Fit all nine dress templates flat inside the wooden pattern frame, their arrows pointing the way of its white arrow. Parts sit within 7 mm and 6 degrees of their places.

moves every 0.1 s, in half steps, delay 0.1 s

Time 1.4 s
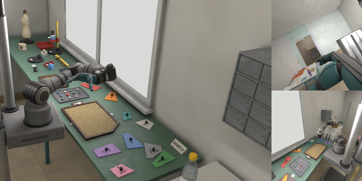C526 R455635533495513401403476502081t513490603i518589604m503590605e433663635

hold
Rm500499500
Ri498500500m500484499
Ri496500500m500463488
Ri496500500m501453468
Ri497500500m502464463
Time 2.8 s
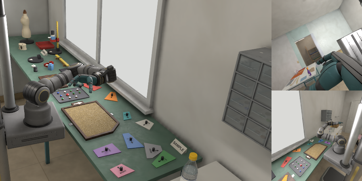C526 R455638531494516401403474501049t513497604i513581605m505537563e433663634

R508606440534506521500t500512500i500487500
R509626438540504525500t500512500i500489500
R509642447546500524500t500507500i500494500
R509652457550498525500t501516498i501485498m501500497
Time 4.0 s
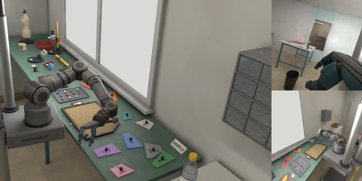C526 R463705527491577437418458461023t513515605i513564606m506537562e440658626

R563580621551466488500
R565568628548466484500
R565556630545466481500
R561546627541466480500
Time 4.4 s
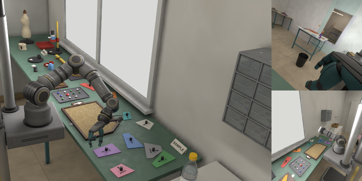C526 R473719547505592460425477437023t513515605i513564606m506537562e434650628

R554538611533470480500
R543536589524476483500
R529542559517484487500
R516552532
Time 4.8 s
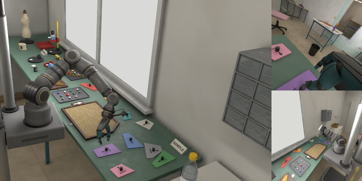C526 R482725565520596478435496424023t513515605i513564606m506537562e428644630

R508546512
R502530502
hold
hold
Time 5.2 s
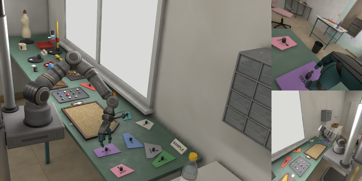C526 R483732568522596482437500422023t513515605i513564606m506537562e429646630

R500502498
hold
R502502498t500504500i500496500
R504510493t500506500i500494500
R507520487
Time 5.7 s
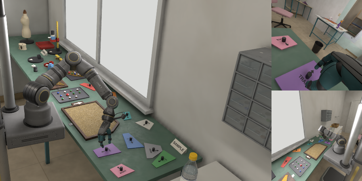C526 R483732568522596482437500422022t513515605i513563606m506537562e429646630

R507526487t500505500i500494500
R504526493t500504500i500494500
Rt500504500i500494500
Rt500504500i500494500
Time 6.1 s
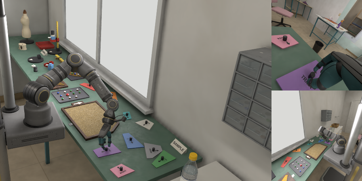C526 R484736566522596482437500422012t513522605i513556606m506537562e431648630

Rt500504500i501494500
Rt500505500i501494500
Rt500505500i501493500
Rt500503499i500496499
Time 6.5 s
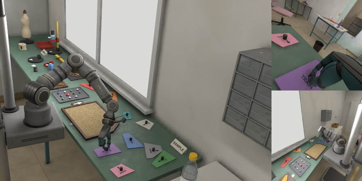C526 R484737566522596482437500422005t513526605i513550606m506537562e432649630

Rt500506498i501493497m500500498
R502498498t501511496i502489495m500500497
R502482498t501512496
R504462501500496500500t501513496i502488496m500500497
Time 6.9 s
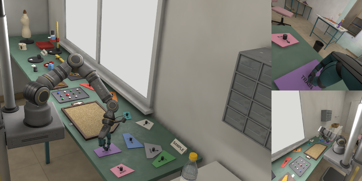C526 R484737566522596482437500422004t513526605i513548606m506537561e432649630

R509448506500486500500
R516444513500470500500t501512497m500500497
R528450522498448500500
R536460532498430500500
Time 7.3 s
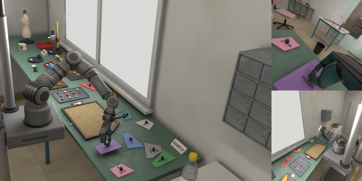C526 R485730567524596483442500418003t512527604i514548606m506537558e429645630

R545470540498414500500m500500497
R546480544500404500500
R544486544500398500500
R538492545500394498500t502512496m500501498
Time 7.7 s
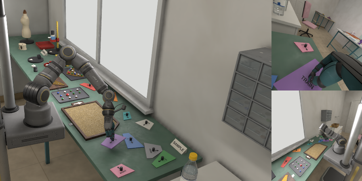C526 R491725573529596494481499402003t512527605i514548606m506537555e421638630

R529494545500394498500
R521498547500394498500
R511498547498396498500
R498498547500396498500
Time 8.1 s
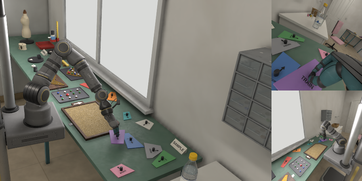C526 R496724581527596511538500407003t512527604i514548606m506538553e417629624

R486498546500396498500e506442403
R476498546502394498500e507448395
R466498546502394498500
R453498547502394498500
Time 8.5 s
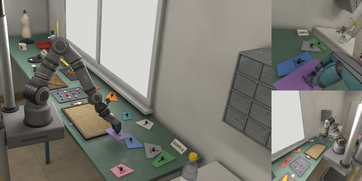C526 R495724588518596523582499443003t513527604i514548606m506538553e418620610

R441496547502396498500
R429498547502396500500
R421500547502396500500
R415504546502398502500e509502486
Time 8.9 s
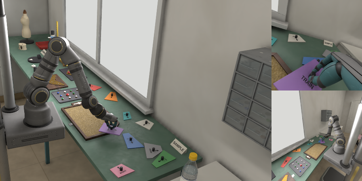C526 R486724596503595530600498497003t513527604i514548606m506538553e418616598

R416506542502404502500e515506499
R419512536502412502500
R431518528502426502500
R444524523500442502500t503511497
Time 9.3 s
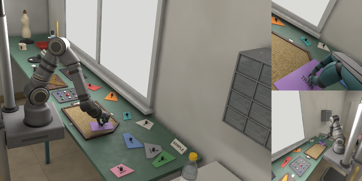C526 R472724603487595527587497549003t513527604i514548606m506538553e419616596

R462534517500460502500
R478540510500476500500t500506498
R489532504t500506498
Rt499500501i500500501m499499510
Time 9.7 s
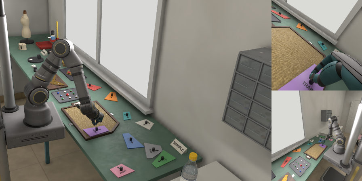C526 R465729607480595523571498571000t514533603i515541604m506538553e424619599

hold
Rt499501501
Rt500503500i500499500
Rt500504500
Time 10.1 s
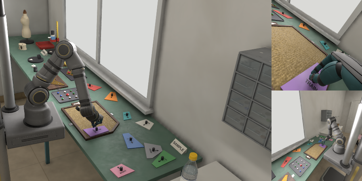C526 R464731607480595523569497572000t513532604i514543605m505537562e427621599

Rt500501500
Rt500506498i501494498m500500499
Rt500504498i501495498m500500497
R500488500t500502499i500498499
R500470500t500494500i499507501m500500499
R507464497496496497500t500487501i498516501m500500502
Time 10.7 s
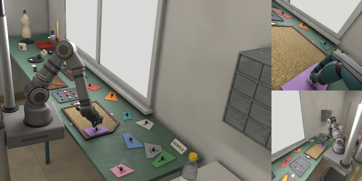C526 R464731607480595523569498572000t513533604i514543605m505537560e426620599

R514472491489488494500t500485500i499517500
R521494488486486491500
R519516488487486493500
R514524493491490494500
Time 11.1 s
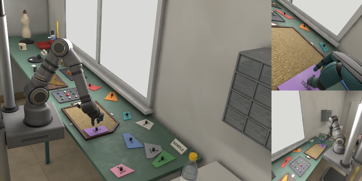C526 R465727605481597518566499575015t513520605i513558605m505537562e422617598

hold
hold
hold
hold
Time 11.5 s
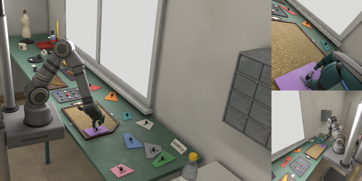C526 R467730604483598514563500578018t513518604i513561605m505537562e425619599

R502508500505500507500t500503500i499497500
R502516502510500512500t500505500i499495500
R502524502510500512500i500495500
R500526502t500504500i500495500
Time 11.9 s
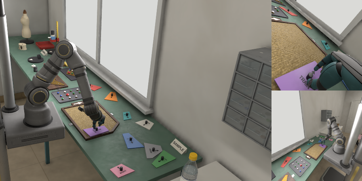C526 R467731605480597516563500578014t513521604i512558605m505537562e427621600

R500518500t500504500i500495500
R500510500i500495500
Rt500503500i501494500
Rt500503500i501494500
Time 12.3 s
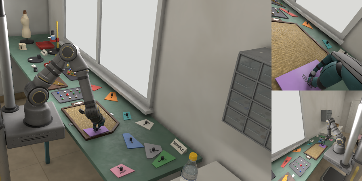C526 R467734605478596518563500578007t513525604i513552606m505537562e431624601

Rt500504500i501494500
R500498500t500501500i500498499
R496490501502502500500t500505499i500494498m500500499
R491484504504506501500t501509497i502491496m500500497
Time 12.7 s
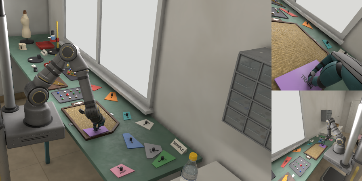C526 R467734605478596518563500578005t513526605i513549606m505537562e431624601

R484484507504510501500t501510497
R480490508504512501500t501511497i502489497m500500497
R482496507504510501500m500500497
Ri501489496
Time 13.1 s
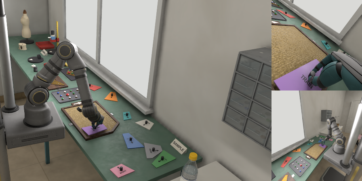C526 R464732606478595521567499574003t513527604i514548606m505537559e428622600

Rt501511497m500500497
hold
R500498500m500500498
Rm500500498
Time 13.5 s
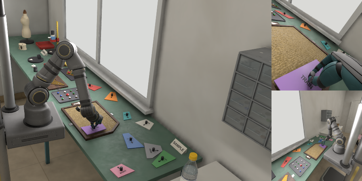C526 R464732607479595522568498573003t513527604i514548605m505537555e427621599

R502502500500500502500
R504506501499502504500m500500498
R506510501501502506500
R504512501
R502512498
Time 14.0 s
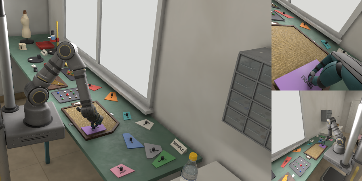C526 R464733607477595523569499573003t513527604i514548605m505537553e428622600

R499508494
R498506489
R499502487
R500502490
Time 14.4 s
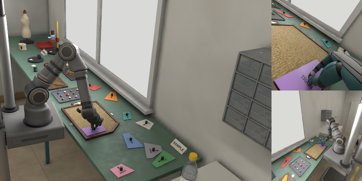C526 R464734606476594523569500573003t513527604i514548605m505537553e430623600

hold
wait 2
R500502498t501508497i501491497
Rt500503499i500497499
Rt500499500i500501500
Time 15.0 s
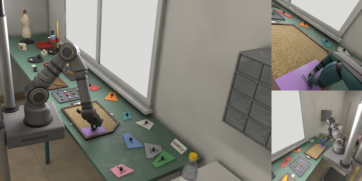C526 R464734605476594523569500573003t513527604i513548606m505537553e431623600

R500496498t500498500i500501500
R500476500t500498500i500501500
R501458494500502500500t500497500i500502500
R514446472500506500500t500495500i500507499m500500501
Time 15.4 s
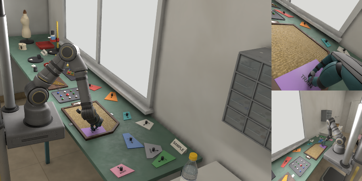C526 R464734605476594523569500573006t513525604i513551606m505537553e430623599

R530448443498510500500t500492500i499511499m500499504
R549464412498514500500t500494500i499509500
R559480392498518500500m500498504
R566492381498520500500m500500505
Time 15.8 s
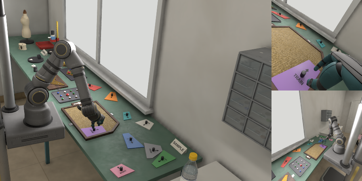C526 R467726598478595523572500570017t512519604i513560605m505536556e426619596

R567498375498520500500m500501505e563544474
R567500375498520500500
R567500375498520498500m500500502
R567500375498522498500m500500501
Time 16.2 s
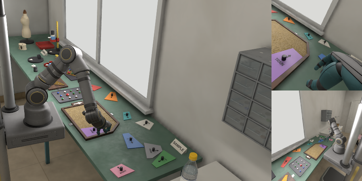C526 R478725579480595525579500561019t512517604i512561606m505537561e435625592

R567500375498522498500
R567500375498522498500
R567500375498520500500
R567500375498520500500
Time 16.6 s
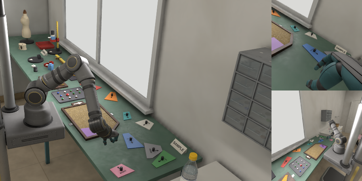C526 R489725559484595527586500552019t512517604i512561606m505536562e444634583

R566502377496520499500
R565512383496520497500
R559524394496520497500
R543540421
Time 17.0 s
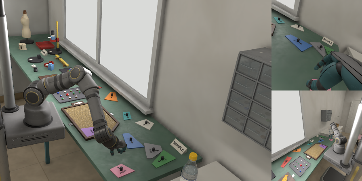C526 R500726539487595527591501542019t512517604i512561606m505536562e449644572

R527548450498510498500
R515538479
hold
R502508498
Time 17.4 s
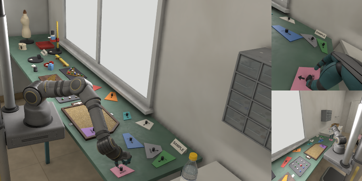C526 R505732529489596527593500536019t512517604i512561606m505536562e451653564

hold
hold
hold
R499508504t500505500i500494500
R499516506
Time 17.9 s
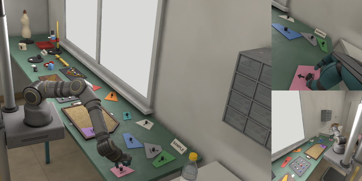C526 R505733529490596527593500536019t512517604i512561606m505536562e451654563

R499522506i500493499
R499520504t500504500i500493499
R500514502t500504500
Rt500504500i500496500
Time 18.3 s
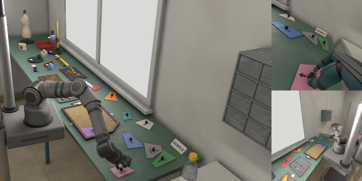C526 R505736529490596527593500536010t512522604i513554605m505536562e451655563

Rt500504500i500496500
Rt500504500
Rt500504500i500497500
R500496502t500503499i500497499
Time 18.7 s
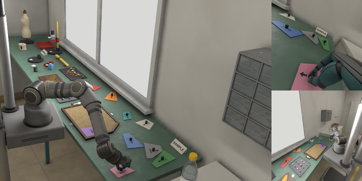C526 R505737529490596527593500536004t513526605i513550605m505536562e452655563

R500480502t501507498i501493498m500500498
R501460506t501509497i502491497m500500497
R503438525500508500500
R506426550500516500500t501510497i502490496m500500497
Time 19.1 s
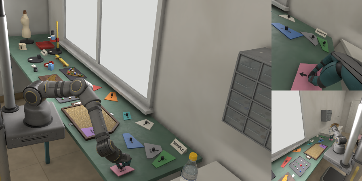C526 R505734530490596527593500536003t513527604i514549605m505537560e451654564

R508436588500528500500m500500497
R510454619500536500500t501510497i501489496
R509476641502542500500m500500497e463418619
R507490651502546500500
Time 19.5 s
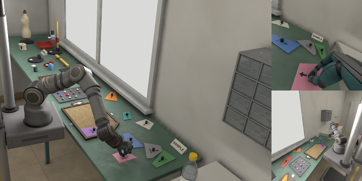C526 R507724543495596528598499522002t513528604i514549605m505537557e448642575

R503498654500546500500m500500498
R498500655500548500500m500500498
R491500653500548500500
R486500654500548500500
